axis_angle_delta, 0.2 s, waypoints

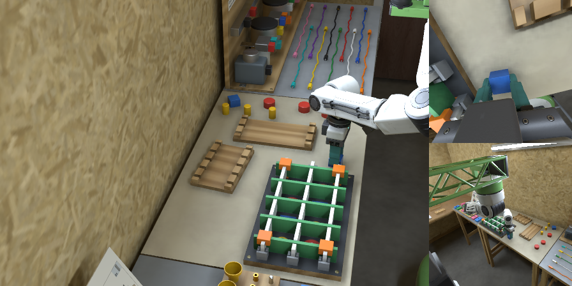R 557 120 28, 0 0 -100, -12 -99 0, 35. Base. Camera 474 1520 1081, 25 -77 -59, -96 -28 -4

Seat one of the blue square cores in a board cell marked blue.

position: 0.0 0.0 0.0; rotation: 0.74 -0.17 0.65 0.2; gripper: 0.0
base: 0.0 0.0 0.0
